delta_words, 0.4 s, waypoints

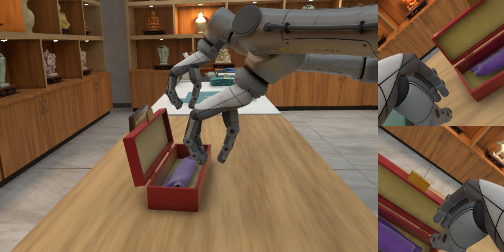R -16 165 888, 0 100 0, -99 0 16, 19, tips 16 33 135, 25 68 135, 7 68 135, -11 68 132. L 41 216 601, -4 100 1, 99 4 -16, 19, tips 16 -33 134, 25 -68 135, 6 -68 135, -11 -69 131. Base. Camera 1165, -1 25 97, 100 3 0

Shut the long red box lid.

R left 29 up 13 near 3 tipaway 0 open 1t500499499i500501500m500501500r500500501 L right 20 up 12 near 28 tipnear 1 tipright 2 open 1t500500500i500499500r500500500 B501501500
